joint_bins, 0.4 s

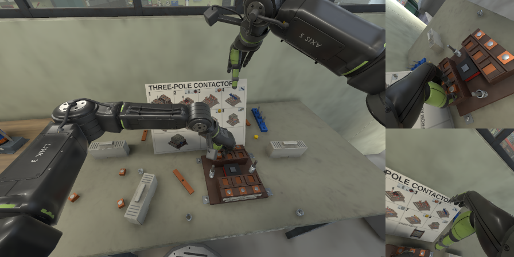R joints 108 23 -78 80 -108 91 -125, 580 -82 325, 0 0 -100, 100 0 0, 96, tips 15 -12 123, 21 106 124, 4 106 125, -13 107 122, -28 104 102. L joints 87 20 -92 102 74 -56 8, 441 -63 82, 11 12 -99, -25 96 9, 5, tips 15 -33 124, 16 -61 125, 7 -45 62, -10 -42 56, -22 -42 51. Torso joints 412. Base. Camera 106 7 535, 71 7 -70, 9 -100 0

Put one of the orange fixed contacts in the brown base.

128 128 128 128 128 128 128 255 128 128 128 128 128 128 128 128 128 128 128 128 128 128 128 121 133 133 124 141 136 117 0 128 128 128 128 128 128 128 128 128 128 128 128 128 128 128 128 128 128 128
